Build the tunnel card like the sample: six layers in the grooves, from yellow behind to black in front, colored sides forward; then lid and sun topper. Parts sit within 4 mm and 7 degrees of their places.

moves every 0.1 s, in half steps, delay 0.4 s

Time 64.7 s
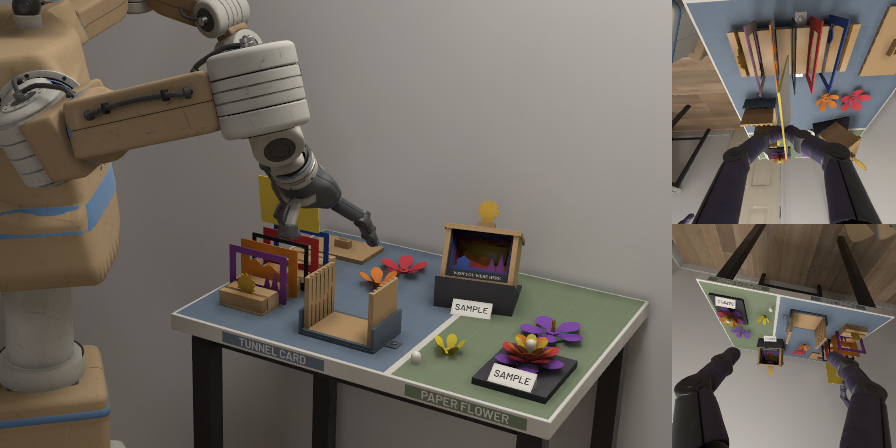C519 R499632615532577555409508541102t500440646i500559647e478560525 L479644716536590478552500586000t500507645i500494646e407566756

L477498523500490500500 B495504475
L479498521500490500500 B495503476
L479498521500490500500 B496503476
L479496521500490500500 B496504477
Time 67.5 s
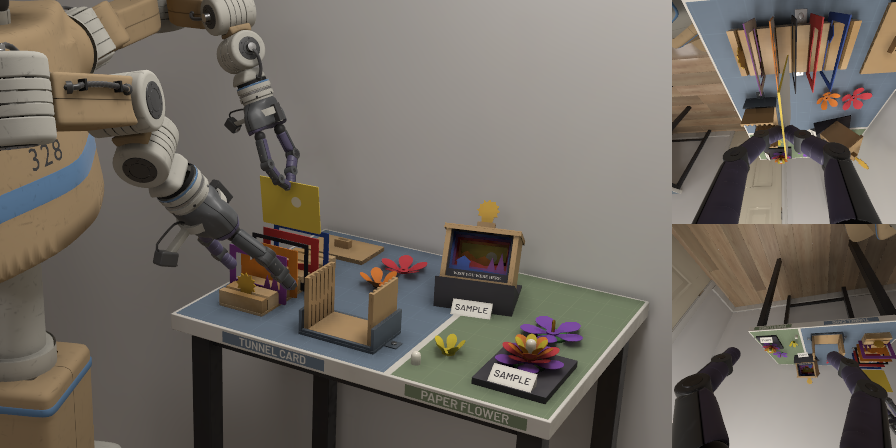C519 R475632581551577538433508574102t500440646i500559647e420560506 L480644715536590478553500585000t500507645i500494646e418578768

L490496505500496500500 B498501492
L490496505 B499501493
L492498506500498500500 B499501493
L493498505500498500500 B499501494
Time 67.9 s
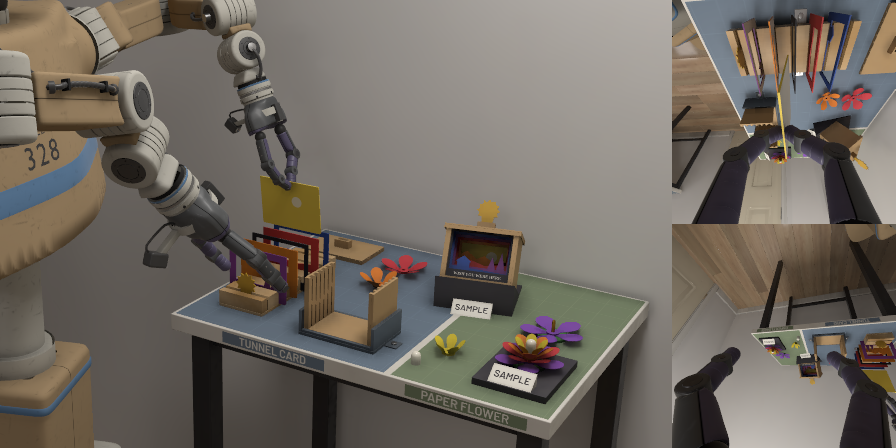C519 R473632579552577536435508576102t500440646i500559647e415560506 L480644715536590478552500585000t500507645i500494646e419579769

L493498505 B499501495
L493496505500498500500 B499501495
B499501496
L494496500 B499500497
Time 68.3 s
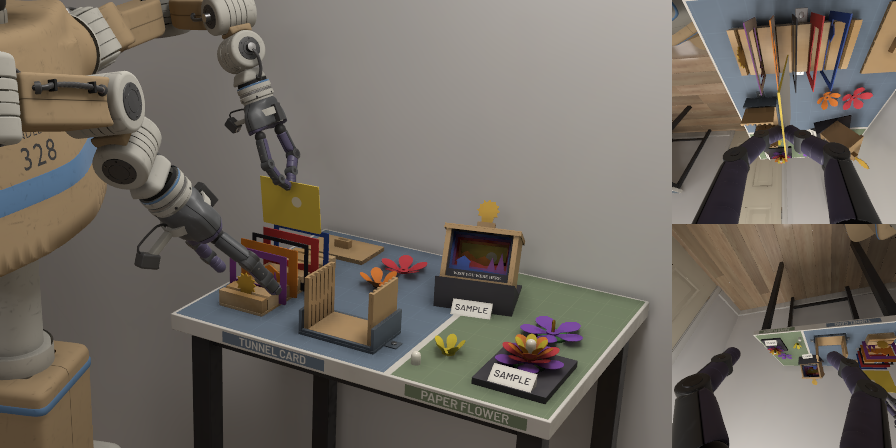C519 R471632577553577535437508577102t500440646i500559647e412560506 L480644714536590477553500585000t500507645i500494646e419580769

hold
L496496499501498499500
B500500499
hold
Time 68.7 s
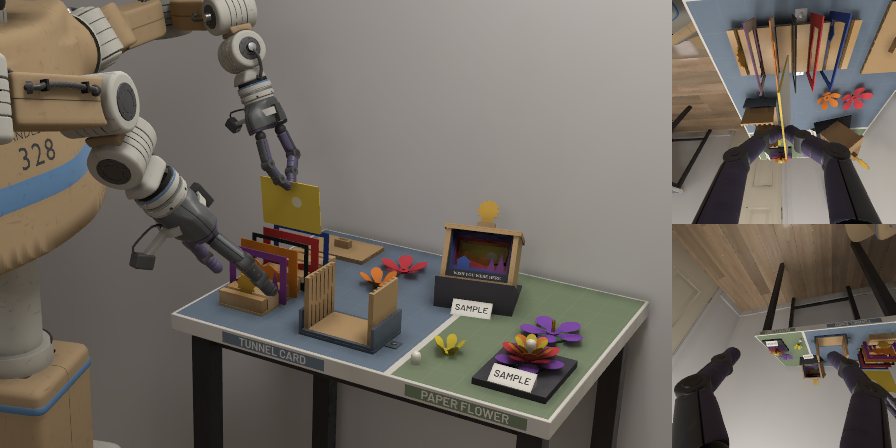C519 R470632577553577534438508578102t500440646i500559647e410560506 L480644715536591477553500585000t500507645i500494646e420581769

hold
L501496496
L516494479497500500500
L533494463494500500500
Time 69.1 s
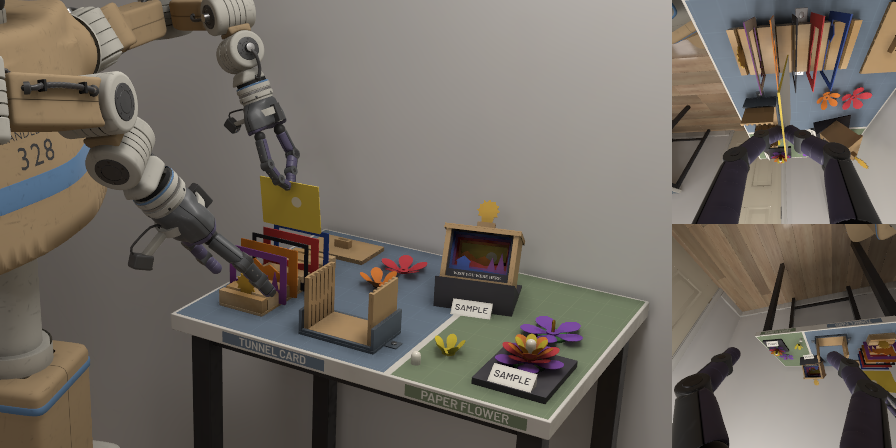C519 R470632576554577534438508578102t500440646i500559647e409560506 L480644714537590478552500585000t500507645i500494646e420581769

L551492446494500500500
L560490439492500500500
L563488436492502500500
L560488436492502500500
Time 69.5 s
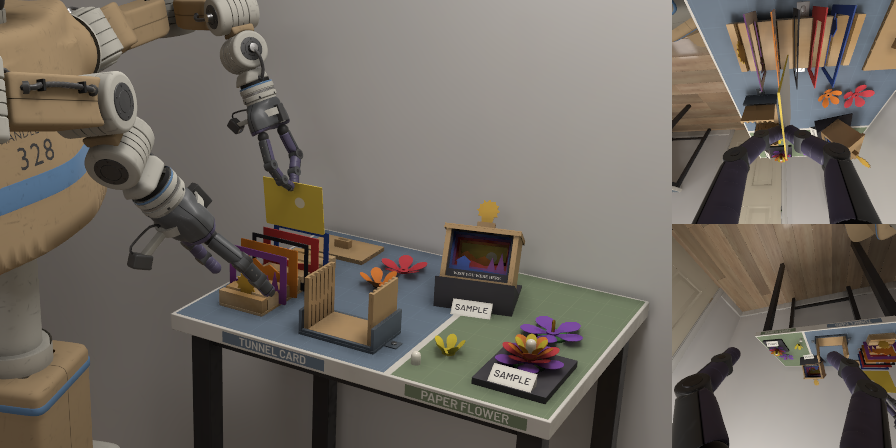C519 R470631576554577534438508578102t500440646i500559647e409560506 L483643712536590477552501585000t500507645i500494646e422580769

L560488436492500500500
L562490437490500499500e558480450
L558498442491500498500e552486450
L549506448493500499500
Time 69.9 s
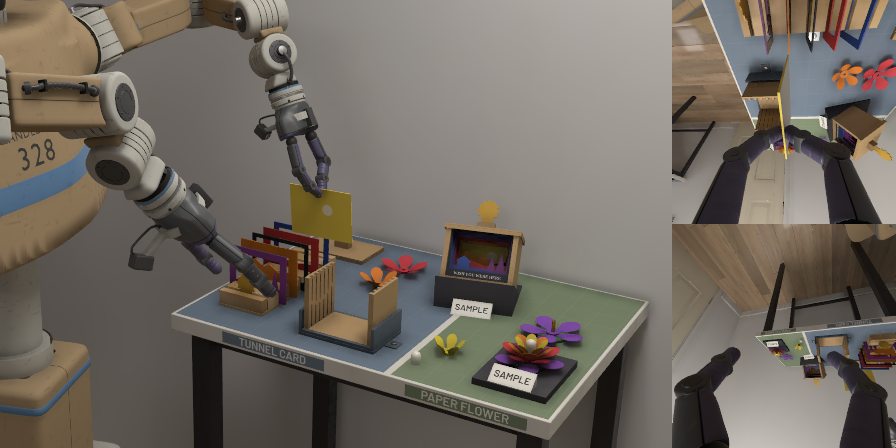C519 R470632576554577534438508578102t500440646i500559647e409560506 L495642699535589472553506585000t500507645i500494646e435573762

L528522469
L509530490
L497522500
L496506502
